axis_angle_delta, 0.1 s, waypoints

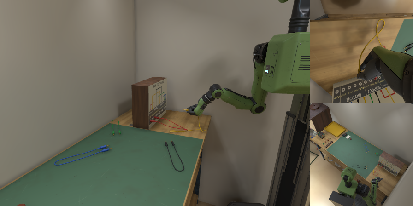R 426 -316 89, 68 -67 -29, 16 53 -83, 0, tips 13 35 126, 17 56 127, 7 44 66, -10 43 58. Base. Camera 565 852 478, 7 -96 -28, -100 -7 1

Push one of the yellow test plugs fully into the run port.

position: 0.0 0.0 -0.1; rotation: -0.03 -1.00 0.01 0.3; gripper: 0.1; thumb: 0.2 1.2 -0.3; index: 0.1 -1.0 -0.3; middle: 0.0 0.0 0.0; ring: 0.0 0.0 0.0
base: 0.0 0.0 -0.1
